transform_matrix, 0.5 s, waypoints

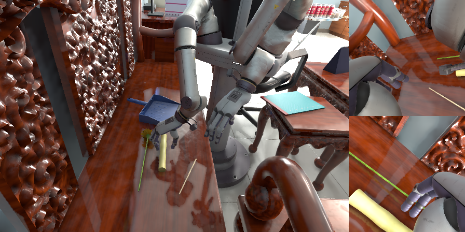R 528 -39 54, 0 -1 -100, 64 -77 1, 50, tips 16 18 137, 25 84 138, 6 84 138, -15 86 134. L 497 179 243, 0 0 -100, -98 22 0, 106, tips 17 12 136, 28 -115 137, 5 -116 138, -18 -116 134. Camera 1071 358 679, -69 -45 -57, -58 82 5
right matrix: 0.770 0.638 0.002 0.528 0.638 -0.770 -0.005 -0.039 -0.002 0.005 -1.000 0.054; gripper: 0.050; thumb: 0.016 0.018 0.137; index: 0.025 0.084 0.138; middle: 0.006 0.084 0.138; ring: -0.015 0.086 0.134
left matrix: -0.218 -0.976 0.000 0.497 -0.976 0.218 0.000 0.179 0.000 0.000 -1.000 0.243; gripper: 0.106; thumb: 0.017 0.012 0.136; index: 0.028 -0.115 0.137; middle: 0.005 -0.116 0.138; ring: -0.018 -0.116 0.134

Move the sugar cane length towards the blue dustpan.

right matrix: 0.764 0.645 0.002 0.537 0.645 -0.764 -0.004 -0.041 -0.001 0.005 -1.000 0.034; thumb: 0.017 0.018 0.137; index: 0.026 0.084 0.138; middle: 0.005 0.085 0.138; ring: -0.015 0.085 0.134
